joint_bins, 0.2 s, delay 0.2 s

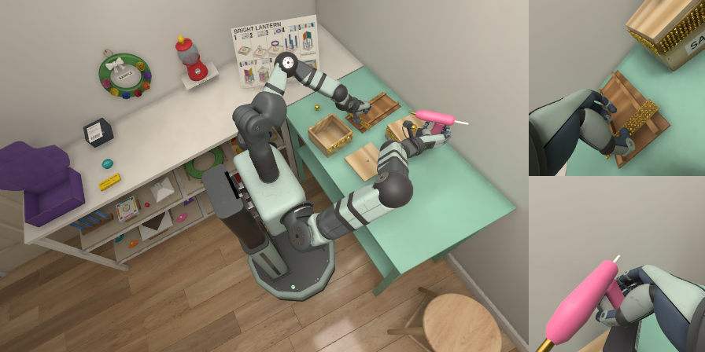R joints 136 15 39 106 34 43 72, 651 -83 241, 73 62 -29, 64 -76 0, 45, tips 12 8 105, 17 66 106, 4 66 106, -11 66 102. L joints 124 30 41 105 46 17 -12, 568 211 47, 2 1 -100, -99 -17 -3, 20, tips 14 -16 90, 14 -62 92, 6 -36 62, -8 -33 55. Torso joints 656. Base. Camera -3 -480 1173, 4 50 -86, 89 -42 -20

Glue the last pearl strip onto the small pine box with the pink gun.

128 128 128 128 128 128 128 96 128 128 128 128 128 128 128 128 128 128 128 128 123 127 126 127 123 133 127 63 128 128 128 128 128 128 128 128 128 128 128 128 128 128 128 128
